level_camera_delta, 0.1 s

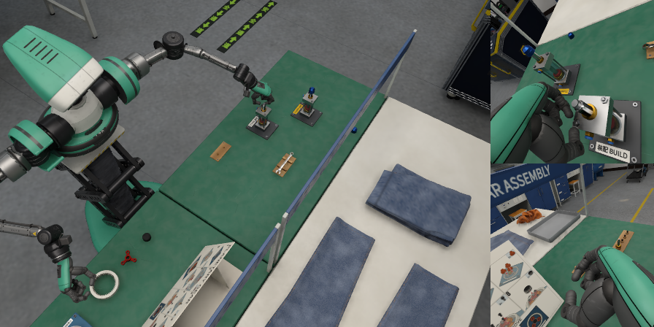R -470 1303 359, 72 67 -18, -25 1 -97, 6, tips 17 32 106, 18 62 108, 7 43 74, -9 40 66, -22 39 59. L 104 1441 1276, -1 100 0, -100 -1 -6, 8, tips 17 -30 106, 18 -62 108, 6 -44 67, -10 -42 59, -22 -41 53. Base. Camera 1574, 1 84 55, 100 -2 0

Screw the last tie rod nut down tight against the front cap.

R500500501t500500500i500500500m500500500r500500500l500500499 L501504501500462499501t500500500i499500500m500500506r501503504l501501505 B500500500
